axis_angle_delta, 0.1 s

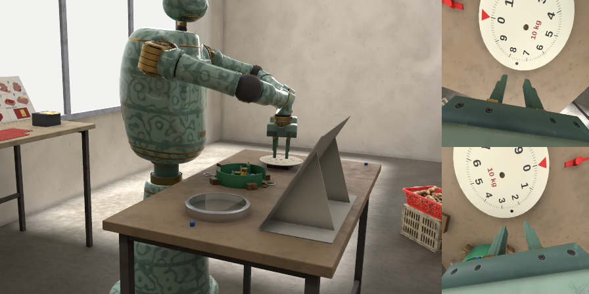R 444 57 71, 0 -1 -100, 100 7 0, 34. L 423 258 70, 0 0 -100, -100 -9 0, 34. Base. Camera 656 -1664 458, -25 95 -21, 97 26 2

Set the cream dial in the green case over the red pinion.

right position: -0.2 0.0 -1.3
left position: 0.0 0.0 -1.3; gripper: 3.5
base: 0.0 0.0 0.0
